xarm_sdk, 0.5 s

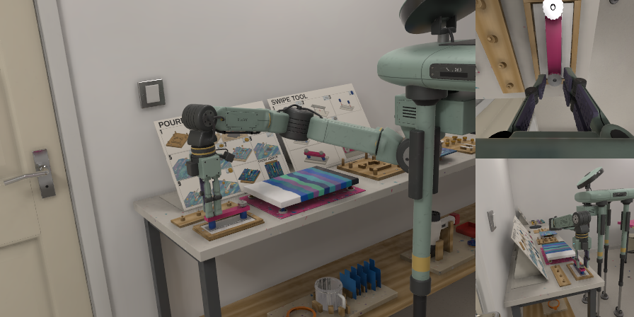R 454 555 71, 0 0 -100, -100 4 0, 31. Base. Camera -660 1100 539, 83 -48 -26, -52 -85 -9
arm.set_servo_cartesian([454.2, 555.2, 71.4, 179.9, -0.2, -92.5])
arm.set_gripper_position(221)
base.move(0.0, 0.0, 0.0)

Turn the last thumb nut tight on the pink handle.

arm.set_servo_cartesian([454.3, 555.1, 71.4, 179.9, -0.2, -92.8])
arm.set_gripper_position(151)
